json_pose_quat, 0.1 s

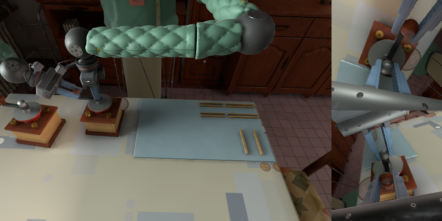R 465 -343 181, 28 86 -43, 95 -32 -1, 24. L 489 -271 185, 0 0 -100, -99 10 0, 23. Base. Camera 1078 -175 716, -63 19 -75, 26 97 3
{"right": {"position": [0.465, -0.343, 0.181], "rotation": [0.315, -0.688, -0.493, -0.429], "gripper": 0.024}, "left": {"position": [0.489, -0.271, 0.185], "rotation": [0.001, -0.670, 0.742, -0.001], "gripper": 0.023}, "base": [0.000, 0.000, 0.000]}

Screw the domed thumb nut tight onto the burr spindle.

{"right": {"gripper": 0.019}, "left": {"rotation": [0.001, -0.774, 0.633, 0.000], "gripper": 0.038}}
